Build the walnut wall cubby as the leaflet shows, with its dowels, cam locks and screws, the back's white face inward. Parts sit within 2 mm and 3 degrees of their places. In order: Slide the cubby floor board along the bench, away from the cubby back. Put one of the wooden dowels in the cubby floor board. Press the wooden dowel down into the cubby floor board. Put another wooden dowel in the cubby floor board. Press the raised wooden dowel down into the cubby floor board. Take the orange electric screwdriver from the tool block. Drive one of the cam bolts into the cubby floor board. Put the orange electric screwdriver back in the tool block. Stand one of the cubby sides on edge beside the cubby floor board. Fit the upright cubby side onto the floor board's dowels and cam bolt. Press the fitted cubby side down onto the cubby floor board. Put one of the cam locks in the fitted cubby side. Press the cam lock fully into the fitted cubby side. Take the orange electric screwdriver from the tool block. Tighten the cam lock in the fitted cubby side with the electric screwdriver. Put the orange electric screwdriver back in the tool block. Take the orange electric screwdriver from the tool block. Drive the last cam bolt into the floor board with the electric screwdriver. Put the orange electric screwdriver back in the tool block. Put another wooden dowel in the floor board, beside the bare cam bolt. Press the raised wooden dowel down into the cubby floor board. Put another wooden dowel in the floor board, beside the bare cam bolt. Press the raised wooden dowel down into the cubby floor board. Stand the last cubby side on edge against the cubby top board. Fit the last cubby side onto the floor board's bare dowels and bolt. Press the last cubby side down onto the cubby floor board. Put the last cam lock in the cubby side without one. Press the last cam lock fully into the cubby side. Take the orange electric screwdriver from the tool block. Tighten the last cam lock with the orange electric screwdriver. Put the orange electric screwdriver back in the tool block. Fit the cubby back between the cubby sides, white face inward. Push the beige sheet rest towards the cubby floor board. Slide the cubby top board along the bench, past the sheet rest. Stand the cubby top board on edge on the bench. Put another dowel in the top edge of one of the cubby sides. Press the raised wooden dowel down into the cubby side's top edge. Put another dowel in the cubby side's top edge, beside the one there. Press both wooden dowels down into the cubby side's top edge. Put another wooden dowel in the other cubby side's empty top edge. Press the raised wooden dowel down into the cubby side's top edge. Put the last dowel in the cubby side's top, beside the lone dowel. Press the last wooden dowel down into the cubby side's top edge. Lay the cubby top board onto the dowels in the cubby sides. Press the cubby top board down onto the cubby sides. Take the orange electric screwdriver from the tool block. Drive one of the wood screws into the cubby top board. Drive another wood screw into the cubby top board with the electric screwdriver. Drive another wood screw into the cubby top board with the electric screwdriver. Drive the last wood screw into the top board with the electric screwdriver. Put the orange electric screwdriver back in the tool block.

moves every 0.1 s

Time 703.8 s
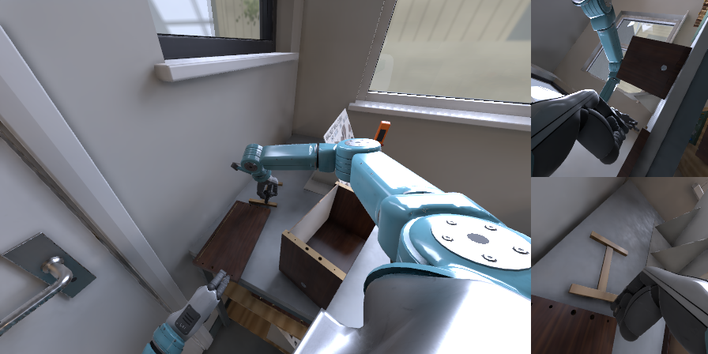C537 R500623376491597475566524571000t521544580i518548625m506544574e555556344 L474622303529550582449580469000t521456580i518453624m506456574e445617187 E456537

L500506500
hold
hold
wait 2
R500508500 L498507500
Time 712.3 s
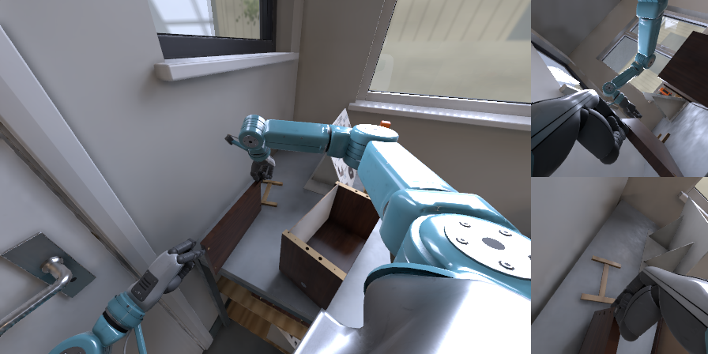C537 R494599374477596484563527573000t521544580i517548625m506544574e559548344 L461599308539551577464585461000t521456580i517453624m506456574e431612195 E456537

hold
R492502490498498501500 Li496474504
Li496474504
Li496474504
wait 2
R494502492 L503503505
R495502495i508471483 L502503502
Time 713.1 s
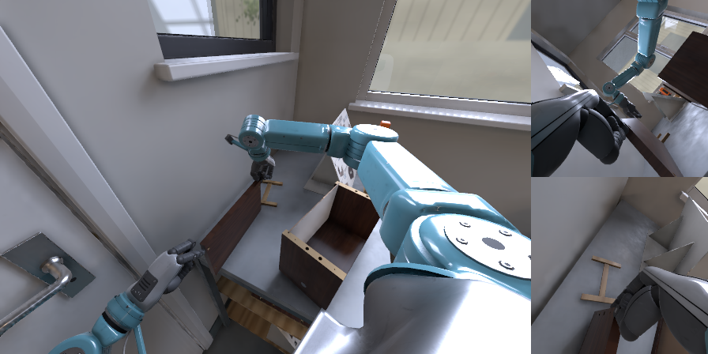C537 R494599375477596484563527573000t521544580i518546624m506544574e559548344 L461599308539551577464585461000t521456580i517452624m506456574e431612195 E456537

R496502497 L501502501i496474504
R497501499i507474484 L500501500
R499500501t500501500 L499499497
R501499503i506479486 L499498495i497479502
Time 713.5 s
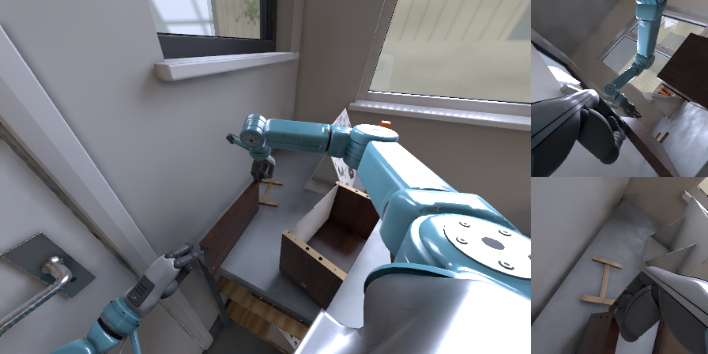C537 R494599376477596483562528573000t521543581i519537620m506544574e559548344 L460600306539551577464585461000t521456580i516444627m506456574e430613193 E456537

R503498506 L497497492i497480502
R504497509 L495497490
R503498508 L497498493i499493500
Ri499503502 L499500497i501510499
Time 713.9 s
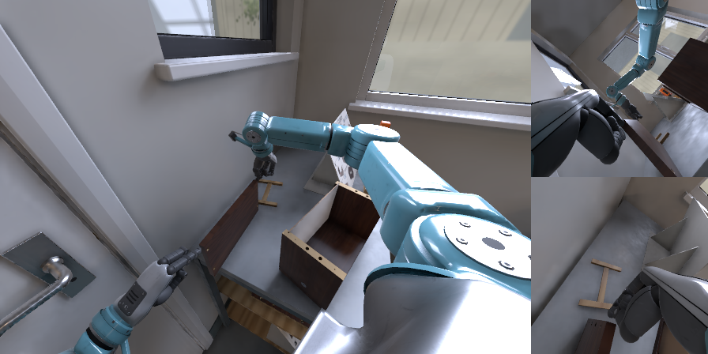C537 R495599379476596482562529573000t521542581i521530616m506544574e560548344 L458599303539551577465585461000t521456580i514433628m506456574e430612190 E456537

Ri498510506 Li502514498
Ri498510506 Li502513498
Ri499507504 Li501509498
Ri499504502 Li501507498
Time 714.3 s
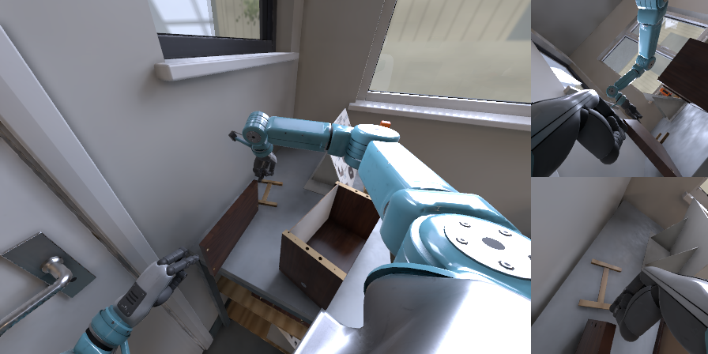C537 R495599379476596482562529573000t521544581i518544623m506544574e560548344 L458599303539551577465585461000t521456580i517449625m506456574e430613189 E456537

Ri499503501
hold
Ri499503501
hold
hold
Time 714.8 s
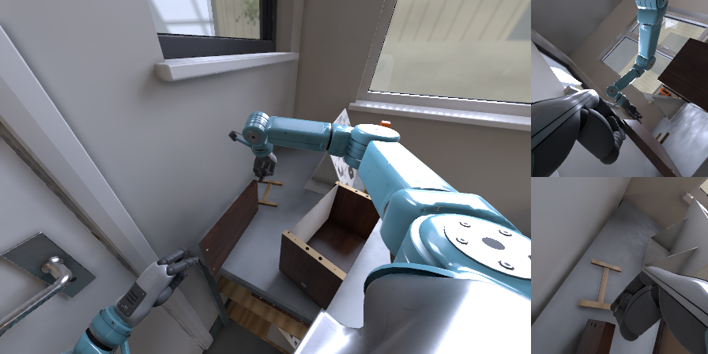C537 R495599379476596482562529573000t521544580i517547624m506544574e560548344 L458599303539551577465585461000t521456580i517452624m506456574e430613189 E456537

R504494507 L504499491
R509488513501498499500 L507498479
R516484508503494498500 L504494465
R522484500505489496500 L497491455
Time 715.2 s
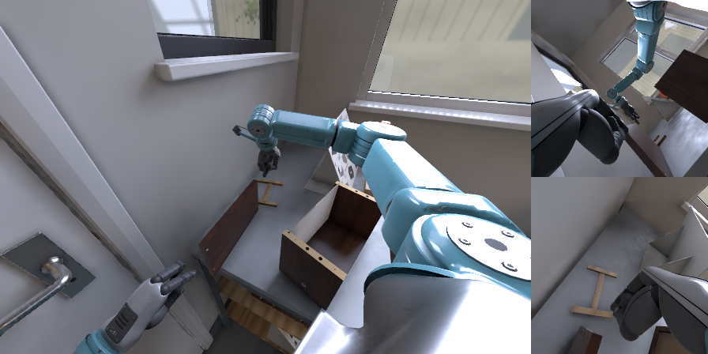C537 R500594382479596483558526578000t521544580i517547624m506544574e562546343 L460597292538551577465585461000t521456580i517452624m506456574e429612181 E456537

R525484493507485494500 L493488449
R525485490508484493500 L491487447
R525487489508484494500 L488487447
R525487489507484494500 L483487450
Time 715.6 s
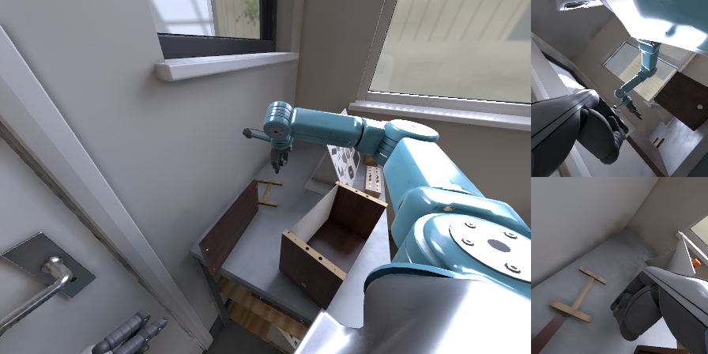C537 R511588379491599492540511591000t521544580i517547624m506544574e574544339 L455592270538551577465585461000t521456580i517452624m506456574e427607159 E456537

R524487489506485494500 L474486461
R521488490506486494500 L466486474
R516491493505489495500 L466490488
R512494495503492497500 L474494497
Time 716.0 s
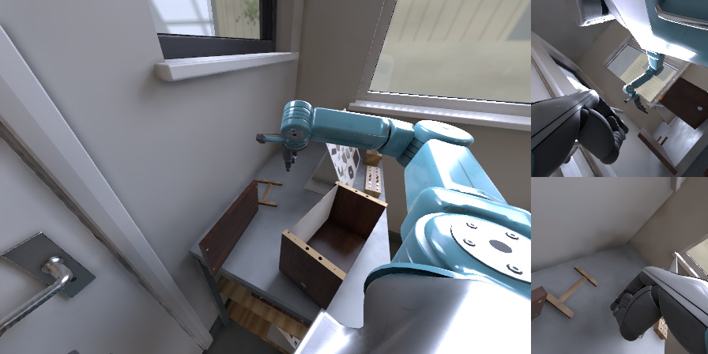C537 R519584376499600499524502597000t521544580i517547624m506544574e585543334 L444587260538551577464585461000t521456580i517452624m506456574e426600148 E456537

R507497498 L485496500e494497502
R502499499 Le497497500
R500500500500500500500
hold
R500499500
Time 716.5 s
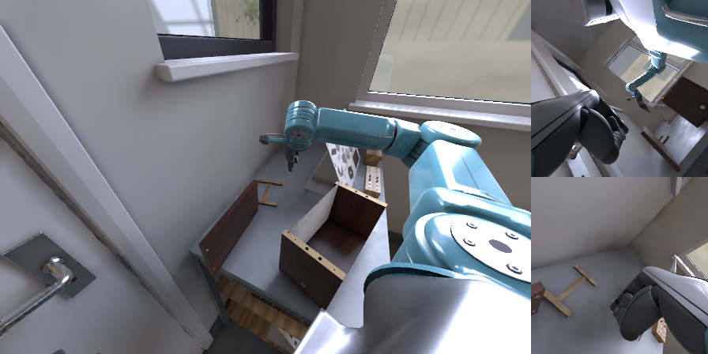C537 R521583375500600500520500598000t521544580i517547624m506544574e587543333 L440587260539551577465585461000t521456580i517452624m506456574e424599148 E456537

R500494500e500497500 L500495500e511505505
R500485499e500492499 L501486500e521504510
R501477499e499488498 L501477500e522498512
R501474499e498487499 L501474500e517492512
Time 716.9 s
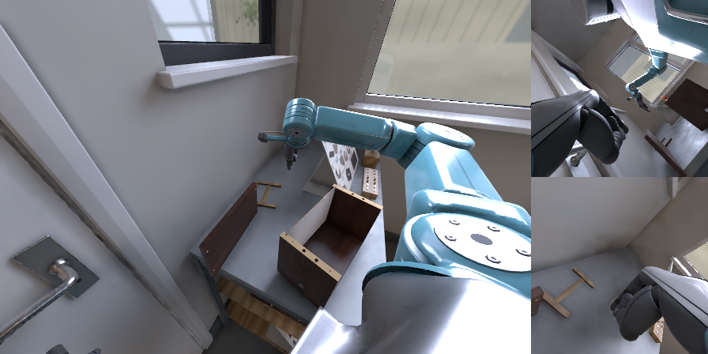C537 R520582376500600500520500598000t521544580i517547624m506544574e585545334 L439586262539551577465585461000t521456580i517452624m506456574e429605153 E456537

R499475500e497490499 L499475500e513489510
R499479501e497491499 L499479500e512487509
R500486501e497493498 L499485500e513487507
R500495501e497501499 L500494501e511494505
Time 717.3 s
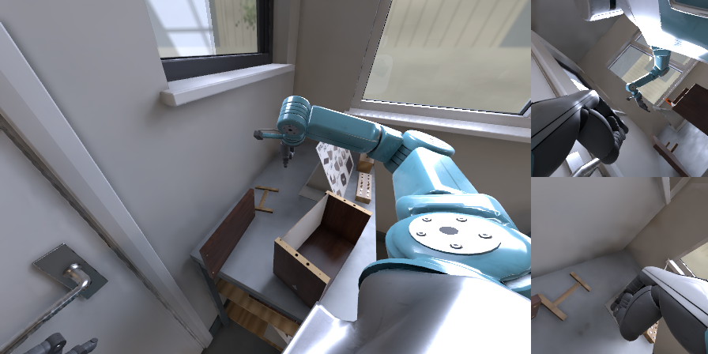C537 R517582379500600500521500598000t521544580i517547624m506544574e581550336 L436586264539551577465585461000t521456580i517452624m506456574e432609160 E456537

L500500501
hold
hold
hold
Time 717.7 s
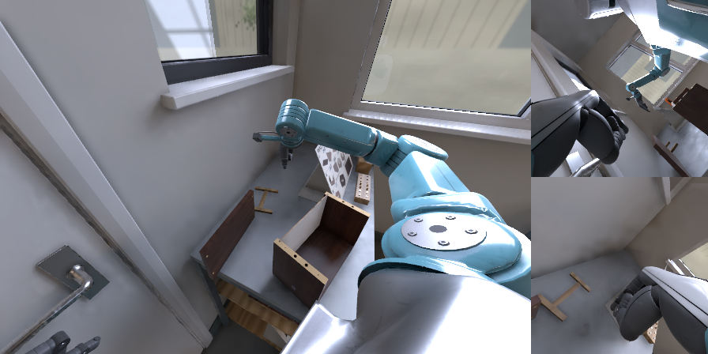C537 R517583380500600500520500598000t521544580i517547624m506544574e581552336 L436587265539551577465585461000t521456580i517452624m506456574e433610161 E456537

B499500500
B493498502
B484495505
B473492509
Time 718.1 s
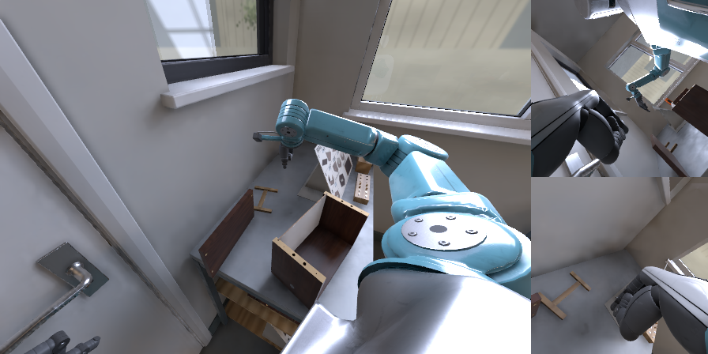C537 R517583379500600500521500598000t521544580i517547624m506544574e581552336 L436587265539551577465585461000t521456580i517452624m506456574e434610160 E456537

B462489512
B453486515
B446484518
B442483520
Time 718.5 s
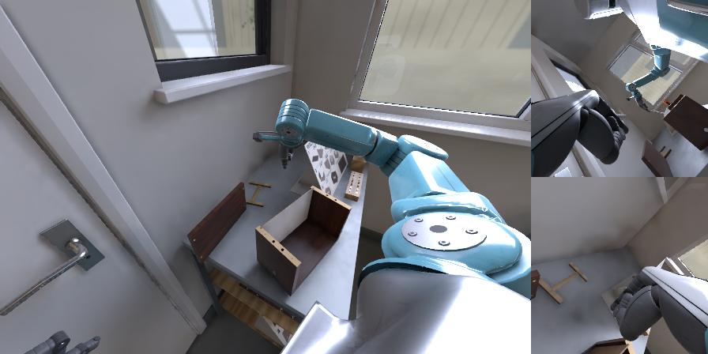C537 R517583380500600500521500598000t521544580i517547624m506544574e583552335 L436587265539551577465585461000t521456580i517452624m506456574e436610158 E456537

B439482520
B437481520
B438481520
B441482520
